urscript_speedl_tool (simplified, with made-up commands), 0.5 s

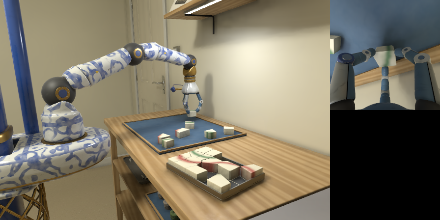R 126 246 1207, 1 100 0, 52 0 86, 48, tips 0 -32 146, 28 16 146, -28 16 146. Base. Camera 310, -1 19 98, 100 4 0

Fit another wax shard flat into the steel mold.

speedl(in_tool([-0.097, -0.139, -0.042, -0.01, 0.00, -0.14]), a=5)
rq_move(196)
set_thumb([0.000, 0.000, 0.000])
set_index([0.000, 0.000, 0.000])
set_middle([0.000, 0.000, 0.000])
set_base([0.000, 0.000, 0.000])
